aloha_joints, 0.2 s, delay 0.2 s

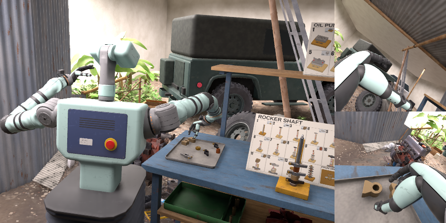R joints 97 52 -140 44 -141 -67 -46, 629 -321 64, -22 33 -92, 83 55 0, 34, tips 13 7 105, 13 72 105, 6 36 63. L joints 24 66 12 120 108 -19 63, 483 254 430, 22 -96 15, -89 -26 -37, 81, tips 13 10 103, 18 -89 104, 3 -89 105. Torso joints 238. Base. Camera -983 -384 633, 96 13 -26, 15 -99 5
[0.412, 1.145, 0.210, 2.088, 1.885, -0.326, 1.101, 1.00, 0.013, 0.010, 0.103, 0.018, -0.089, 0.104, 0.003, -0.089, 0.105, 1.698, 0.904, -2.439, 0.760, -2.454, -1.163, -0.811, 0.42, 0.013, 0.007, 0.105, 0.013, 0.072, 0.105, 0.006, 0.036, 0.063, 0.238, 0.000, 0.000, 0.000]

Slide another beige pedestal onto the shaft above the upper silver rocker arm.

[0.411, 1.143, 0.213, 2.089, 1.886, -0.327, 1.100, 1.00, 0.013, 0.010, 0.103, 0.018, -0.089, 0.104, 0.003, -0.089, 0.105, 1.609, 0.795, -2.395, 0.514, -2.426, -1.355, -0.727, 0.43, 0.013, 0.007, 0.105, 0.013, 0.072, 0.105, 0.006, 0.036, 0.062, 0.238, 0.000, 0.000, 0.000]
